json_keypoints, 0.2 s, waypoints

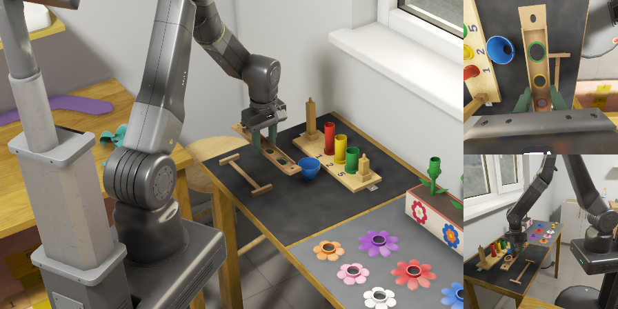R 520 -38 840, 3 6 -100, -89 46 0, 37. Base. Camera -939 -897 1966, 69 46 -56, 50 -86 -9
{"arm": {"points": [517.2, -45.4, 959.8, 545.7, -51.2, 839.9, 495.1, -25.0, 840.2]}, "base": [0.0, 0.0, 0.000]}

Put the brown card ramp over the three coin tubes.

{"arm": {"points": [544.4, -84.1, 977.5, 574.0, -84.2, 858.2, 527.7, -59.2, 858.4]}}
